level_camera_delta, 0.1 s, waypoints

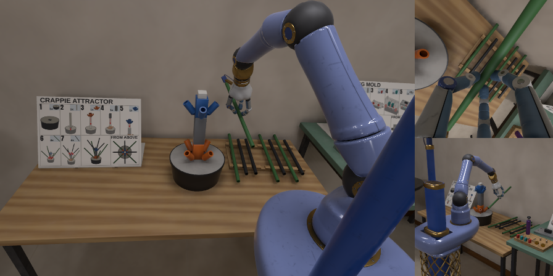R 169 423 905, 12 93 34, 96 -20 20, 21, tips 0 -15 147, 17 11 147, -17 10 147. Base. Camera 704, 5 53 84, 100 -8 0

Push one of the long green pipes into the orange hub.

R455455514518492497486t500516492i493488495m507488495 B500499500
